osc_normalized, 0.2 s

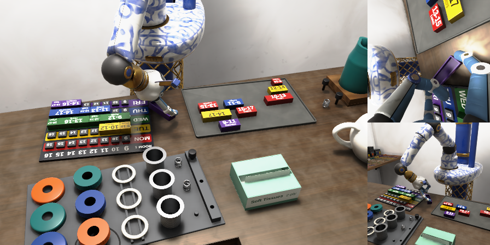R 425 94 69, -58 41 -71, 51 -49 -70, 88, tips 0 27 97, 56 32 147, -56 32 147. Base. Camera 1272 171 706, -75 -2 -66, -4 100 1

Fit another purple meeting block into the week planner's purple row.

[0.003, 0.005, -0.012, 0.003, 0.000, 0.006, -0.25, 0.000, 0.001, 0.007, 0.000, 0.000, 0.000, 0.000, 0.000, 0.000, 0.000, 0.000, 0.000]
